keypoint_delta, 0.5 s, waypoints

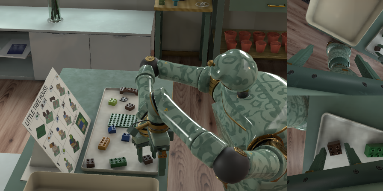R 20 1183 1485, 0 100 0, -91 0 -42, 48. L 48 943 1171, 0 100 0, -18 0 98, 110. Base. Camera 2002, 0 52 86, 100 -1 0

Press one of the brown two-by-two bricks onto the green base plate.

R501504500462501483534500517 L500500500 B500500500
